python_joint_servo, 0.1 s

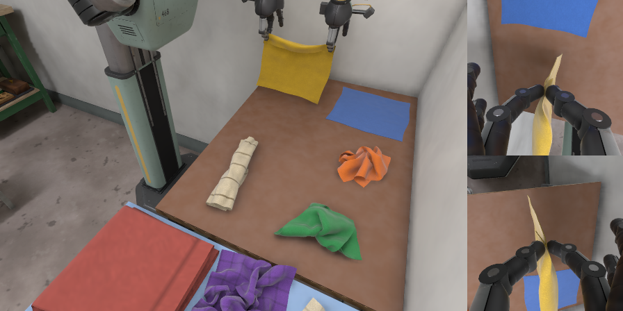R joints 118 -7 -96 100 -62 20 114, 370 196 1049, 0 23 -97, 0 97 23, 0, tips 0 -9 146, 23 78 145, 0 9 148, -23 78 145. L joints 126 12 -133 83 -75 32 -121, 597 196 1050, 0 24 -97, 1 -97 -24, 0, tips 0 9 146, 23 -78 145, 0 -8 149, -23 -78 145. Torso joints 723. Base. Camera 725 -750 1429, -34 63 -70, 89 45 -2
right.servo_j([2.058, -0.118, -1.673, 1.753, -1.082, 0.352, 1.995])
right.gripper.move(0.000)
right.move_thumb(0.000, -0.009, 0.146)
right.move_index(0.023, 0.078, 0.145)
right.move_middle(0.000, 0.009, 0.148)
right.move_ring(-0.023, 0.078, 0.145)
left.servo_j([2.203, 0.212, -2.315, 1.449, -1.318, 0.566, -2.107])
left.gripper.move(0.000)
left.move_thumb(0.000, 0.009, 0.146)
left.move_index(0.023, -0.078, 0.145)
left.move_middle(0.000, -0.008, 0.149)
left.move_ring(-0.023, -0.078, 0.145)
torso.move(0.723)
base.move(0.000, 0.000, 0.000)

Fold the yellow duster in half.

right.servo_j([2.041, -0.084, -1.693, 1.804, -1.093, 0.337, 1.994])
right.move_thumb(0.000, 0.004, 0.140)
right.move_middle(0.000, -0.010, 0.139)
right.move_ring(-0.023, 0.077, 0.145)
left.servo_j([2.165, 0.193, -2.285, 1.441, -1.295, 0.559, -2.065])
left.move_thumb(0.000, -0.004, 0.141)
left.move_middle(0.000, 0.012, 0.139)
left.move_ring(-0.023, -0.078, 0.146)
base.move(0.000, 0.000, 0.001)
